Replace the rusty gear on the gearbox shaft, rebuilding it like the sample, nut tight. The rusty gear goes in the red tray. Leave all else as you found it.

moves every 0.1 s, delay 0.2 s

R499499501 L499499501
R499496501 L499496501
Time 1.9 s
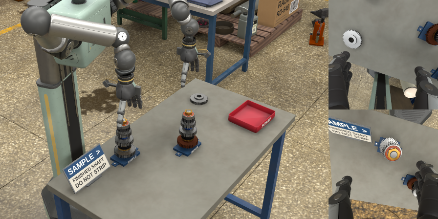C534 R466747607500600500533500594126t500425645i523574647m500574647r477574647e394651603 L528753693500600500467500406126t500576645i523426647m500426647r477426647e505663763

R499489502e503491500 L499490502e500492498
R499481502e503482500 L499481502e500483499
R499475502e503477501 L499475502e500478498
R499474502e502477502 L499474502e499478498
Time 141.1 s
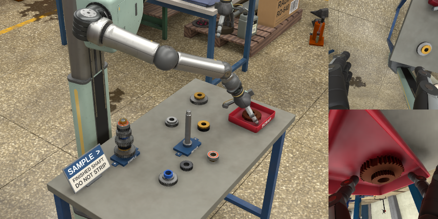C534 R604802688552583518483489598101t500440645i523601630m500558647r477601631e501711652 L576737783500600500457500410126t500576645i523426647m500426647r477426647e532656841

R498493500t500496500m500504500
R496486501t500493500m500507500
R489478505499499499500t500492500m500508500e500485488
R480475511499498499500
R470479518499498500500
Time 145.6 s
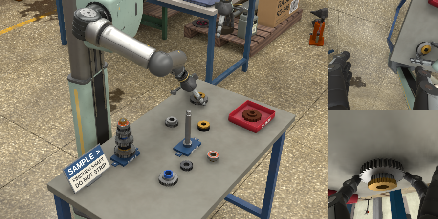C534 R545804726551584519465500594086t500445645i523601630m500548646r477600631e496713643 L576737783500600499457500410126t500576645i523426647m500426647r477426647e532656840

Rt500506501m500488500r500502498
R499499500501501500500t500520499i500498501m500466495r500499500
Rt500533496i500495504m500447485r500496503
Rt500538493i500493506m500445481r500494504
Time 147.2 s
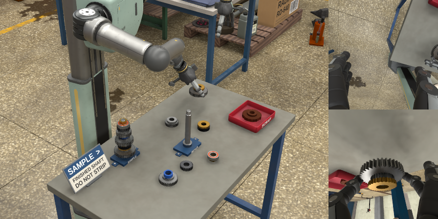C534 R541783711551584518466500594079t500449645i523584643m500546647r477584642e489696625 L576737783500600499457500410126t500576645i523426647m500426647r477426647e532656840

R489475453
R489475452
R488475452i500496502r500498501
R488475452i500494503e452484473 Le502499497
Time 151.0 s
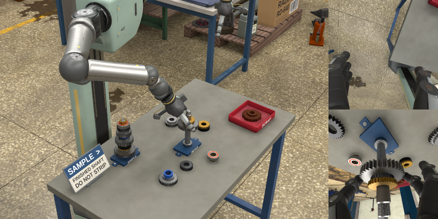C534 R525778633551584519466500594079t500449645i523578645m500546647r477581644e423690593 L576737783500600500457500410126t500576645i523426647m500426647r477426647e532656841

R499525501
R499513501
R499506501
R499501501
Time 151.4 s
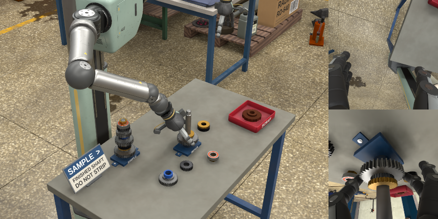C534 R526794633551584518466500594079t500449645i523578645m500546647r477581644e427697593 L576737782500600500457500410126t500576645i523426647m500426647r477426647e532656841

R499500501
R499499500
hold
hold
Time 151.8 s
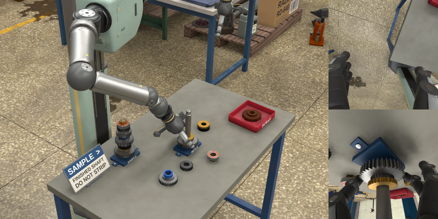C534 R526797633552584518466500594079t500449645i523578645m500546647r477581644e428698593 L576737783500600500457500410126t500576645i523426647m500426647r477426647e532656841

R499500501500500500500t500520498m500469495
Rt500501500m500500501
R499500501500499500500t500499500
R499499500m500501500
Rt500500501
R499498501499501500500t500500501m500500499
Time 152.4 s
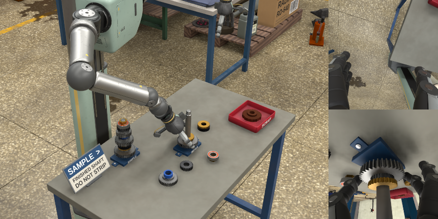C534 R526797633551584519465500594084t500447645i523578645m500548647r477581644e428698593 L576737783500600500457500410126t500576645i523426647m500426647r477426647e532656840

Rt500495501i500502499m500504500r500501499
Rt500490500i500513493m500512500r500511493
Rt500489499i500516491m500511500r500516490
Rt500493499i500516490m500507500r500513491
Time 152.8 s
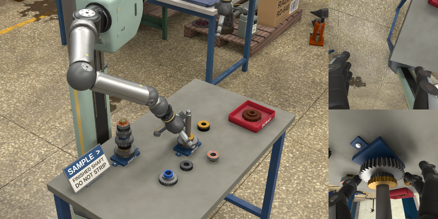C534 R526797633551584518466500594092t500443646i523581644m500553647r477583643e428698593 L576737783500600500457500410126t500576645i523426647m500426647r477426647e532656840

Rt500498499i500513491r500511491
Rt500501500i500510492r500507494
Rt500502500r500506495
Rt500503500i500503497m500499500
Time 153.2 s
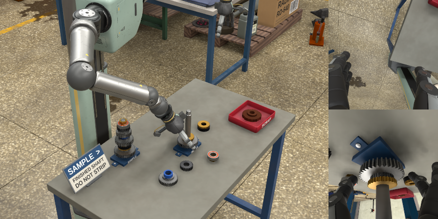C534 R526797633551584518466500594105t500437645i523600632m500560647r477599632e428698593 L576737783500600500457500410126t500576645i523426647m500426647r477426647e532656840

Ri500504496r500502499
Ri500504496
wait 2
R499493500
R498484500
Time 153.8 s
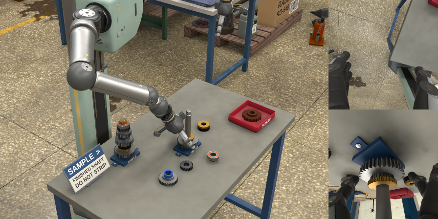C534 R526797633551584518466500594102t500440645i523599633m500559647r477603629e428698593 L576737783500600500457500410126t500576645i523426647m500426647r477426647e532656840

R498470500i500504496
R499457500e491481498
R499449500e492479499
R500447501e493480499
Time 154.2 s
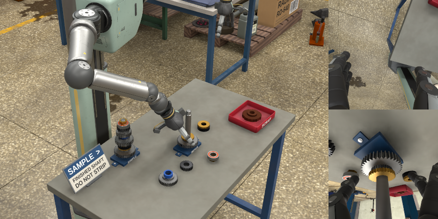C534 R525790633551584518466500594102t500440645i523598633m500559647r477602629e426695593 L576737783500600500457500410126t500576645i523426647m500426647r477426647e532656840

R502448505i500504496
R506451510
R512469521
R518488532
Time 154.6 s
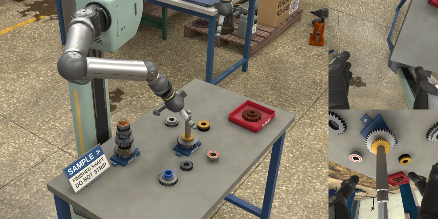C534 R526767633552584518466500594102t500440645i523598633m500559647r477602629e422687592 L576737783500600500457500410126t500576645i523426647m500426647r477426647e532656840

R521510537i500504496e543501504
R521525537i500506494e547505507
R519534535e544513509
R518537533
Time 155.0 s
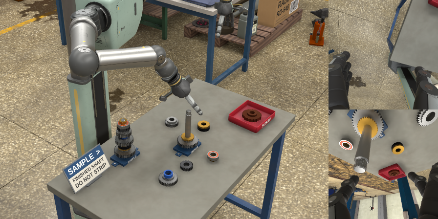C534 R533762646551584518466500594102t500440645i523598633m500559647r477602629e435684593 L576737783500600500457500410126t500576645i523426647m500426647r477426647e532656840

R516540531i500504496
R514542528
R511543522
R508540515e519522511
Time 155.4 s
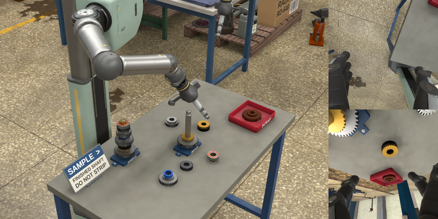C534 R543781662551584518466500594102t500440645i523599632m500559647r477602629e457695600 L576737783500600500457500410126t500576645i523426647m500426647r477426647e532656841

R503531508
R500519503i500504496
R498509500501500500500
hold
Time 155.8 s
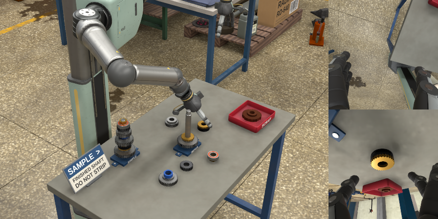C534 R546795668551584518466501594102t500440645i523598633m500559647r477602629e462701604 L576737783500600500457500410126t500576645i523426647m500426647r477426647e532656841

hold
Ri500504496
R499501500t500501500m500499500
R499506500t500504500m500496500
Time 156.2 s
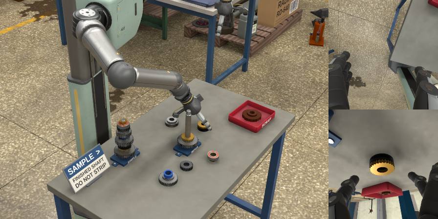C534 R546797668551584519466500594102t500440645i523598633m500559647r477602629e462703604 L576737783500600500457500410126t500576645i523426647m500426647r477426647e532656841

R499512500
R499515499t500504500m500496500
R499513499500499499500m500495500
R499508500
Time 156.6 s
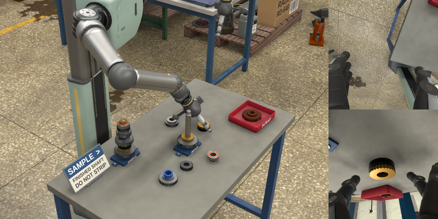C534 R546802668551584519466500594095t500443645i523598633m500555647r477602629e462706605 L576737783500600500457500410126t500576645i523426647m500426647r477426647e532656841

R499502500500500500500t500502500m500495500
Rt500503500m500495500
Rm500495500
Rt500504500m500495500
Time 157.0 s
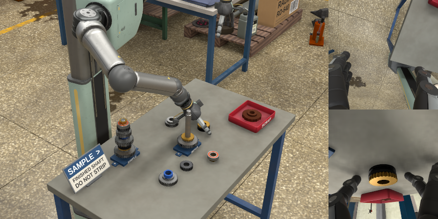C534 R546804668551584519466500594088t500445645i523598633m500550647r477602629e462707605 L576737783500600500457500410126t500576645i523426647m500426647r477426647e532656841

Rt500504500m500495500
Rt500504500m500495500
Rt500504500m500495500
Rt500504500m500495500
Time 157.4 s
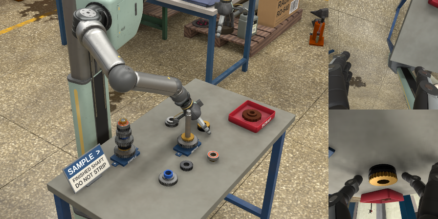C534 R546804668551584519466500594078t500448645i523598633m500544647r477602629e462707605 L576737783500600500457500410126t500576645i523426647m500426647r477426647e532656841

Rt500504500m500495500
Rt500504500m500495500
Rt500504500m500495500
Rt500504500m500495500
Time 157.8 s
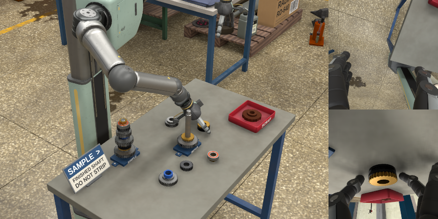C534 R546804668551584519466500594069t500452645i523598633m500539647r477602629e462707605 L576737783500600500457500410126t500576645i523426647m500426647r477426647e532656841

Rm500495500
Rt500504500m500495500
Rt500504500m500495500
Rt500504500m500499500
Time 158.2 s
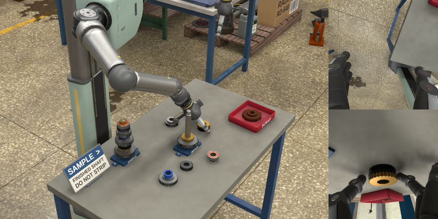C534 R546804668551584519466500594060t500456645i523598633m500534647r477602629e462707605 L576737783500600500457500410126t500576645i523426647m500426647r477426647e532656841

R499500500500501500500t500505500m500501500
Rt500505500
Rt500505500
R498499500t500502499m500495499
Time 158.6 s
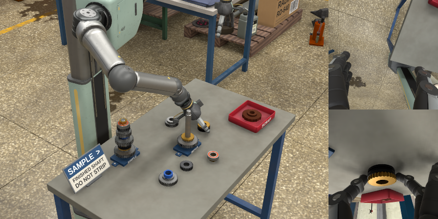C534 R546804668551584518467500594055t500460645i523598633m500533647r477602629e463707605 L576737783500600500457500410126t500576645i523426647m500426647r477426647e532656841

Rt500511498i500502498m500480495r500498502
Rt500521495i500499500m500466489r500495504
Rt500526493i500496503m500462485r500493506
R499497500i500496503r500494505
R499494500t500528492i500497502m500462484r500494505
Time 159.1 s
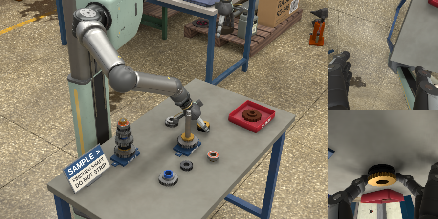C534 R546804668551584518466500594050t500462645i523596635m500530646r477601631e462707605 L576737783500600500457500410126t500576645i523426647m500426647r477426647e532656841

R499485499i500498501r500494505
R498473498r500494504
R496460494e494475492
R493452490i500503498r500497502
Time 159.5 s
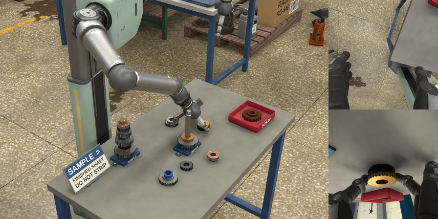C534 R546801668551584518467500594049t500463645i523587641m500530646r477592638e461704604 L576737783500600500457500410126t500576645i523426647m500426647r477426647e532656841

R490449485r500496503
R487451480
R485452476r500498501
R483455473r500501499
